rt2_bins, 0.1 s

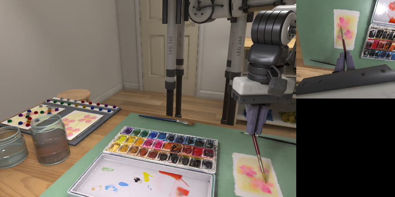R 693 154 91, -1 -1 -100, 30 -96 0, 7. Base. Camera 1180 48 350, -88 -28 -37, -29 96 -3

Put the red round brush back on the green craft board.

0 126 128 129 128 128 128 255 128 128 128
